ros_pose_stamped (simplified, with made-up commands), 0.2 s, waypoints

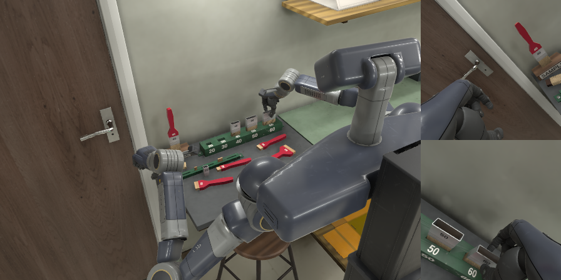R 714 -209 94, 1 -1 -100, 100 -2 1, 12, tips 15 28 124, 15 65 125, 6 44 65, -10 42 57, -22 41 52. L 511 377 181, 33 13 -94, -93 -10 -34, 22, tips 15 -21 124, 15 -73 125, 7 -43 74, -10 -40 66, -21 -39 59. Base. Camera -401 527 959, 74 -30 -60, -42 -90 -7
right_pose: {position: {x: 0.7139, y: -0.2089, z: 0.0941}, orientation: {x: 0.714, y: 0.700, z: 0.002, w: 0.008}}
right_gripper: {position: 0.0117}
right_thumb: {thumb_x: 0.0146, thumb_y: 0.0279, thumb_z: 0.1235}
right_index: {index_x: 0.0154, index_y: 0.0652, index_z: 0.1252}
right_middle: {middle_x: 0.0063, middle_y: 0.0442, middle_z: 0.0646}
right_ring: {ring_x: -0.0099, ring_y: 0.0424, ring_z: 0.0574}
right_little: {little_x: -0.0221, little_y: 0.0412, little_z: 0.0522}
left_pose: {position: {x: 0.5112, y: 0.3773, z: 0.1814}, orientation: {x: -0.738, y: 0.651, z: -0.081, w: 0.160}}
left_gripper: {position: 0.0216}
left_thumb: {thumb_x: 0.0148, thumb_y: -0.0214, thumb_z: 0.1242}
left_index: {index_x: 0.0150, index_y: -0.0729, index_z: 0.1251}
left_middle: {middle_x: 0.0065, middle_y: -0.0432, middle_z: 0.0740}
left_ring: {ring_x: -0.0098, ring_y: -0.0404, ring_z: 0.0659}
left_little: {little_x: -0.0213, little_y: -0.0385, little_z: 0.0591}
base: {forward: 0.0000, left: 0.0000, turn_left: 0.000}

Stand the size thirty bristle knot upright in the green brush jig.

right_pose: {position: {x: 0.7139, y: -0.2089, z: 0.1141}, orientation: {x: 0.714, y: 0.700, z: 0.002, w: 0.008}}
right_gripper: {position: 0.0140}
right_thumb: {thumb_x: 0.0154, thumb_y: 0.0259, thumb_z: 0.1245}
right_index: {index_x: 0.0153, index_y: 0.0679, index_z: 0.1252}
right_middle: {middle_x: 0.0063, middle_y: 0.0432, middle_z: 0.0706}
right_ring: {ring_x: -0.0099, ring_y: 0.0404, ring_z: 0.0634}
right_little: {little_x: -0.0211, little_y: 0.0392, little_z: 0.0572}
left_pose: {position: {x: 0.5251, y: 0.3598, z: 0.1814}, orientation: {x: -0.741, y: 0.647, z: -0.081, w: 0.159}}
left_gripper: {position: 0.0261}
left_thumb: {thumb_x: 0.0149, thumb_y: -0.0183, thumb_z: 0.1242}
left_index: {index_x: 0.0150, index_y: -0.0757, index_z: 0.1250}
left_middle: {middle_x: 0.0065, middle_y: -0.0432, middle_z: 0.0741}
left_ring: {ring_x: -0.0099, ring_y: -0.0404, ring_z: 0.0661}
left_little: {little_x: -0.0210, little_y: -0.0386, little_z: 0.0591}
base: {forward: -0.0001, left: 0.0000, turn_left: 0.000}
